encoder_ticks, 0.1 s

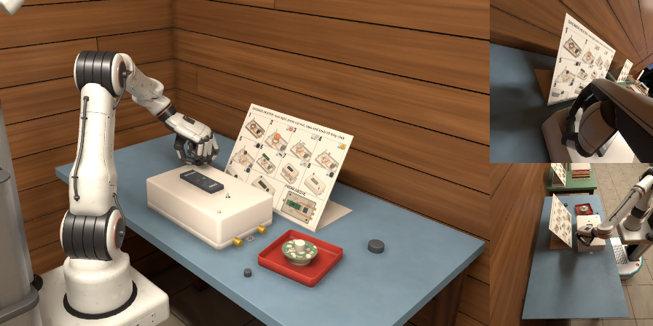R joints -41 18 99 -68 84 85, 573 251 100, 4 -5 -100, 64 -77 6, 4, tips 25 48 154, 26 82 156, 9 64 89, -14 61 80, -31 60 73. Torso joints 441. Base. Camera -384 -929 787, 64 65 -41, 72 -70 2
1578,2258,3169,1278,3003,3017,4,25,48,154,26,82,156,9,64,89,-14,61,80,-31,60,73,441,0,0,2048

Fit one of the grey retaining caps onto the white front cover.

1579,2260,3169,1278,3001,3018,0,29,77,138,31,56,139,9,64,91,-14,60,80,-30,59,74,441,0,0,2048
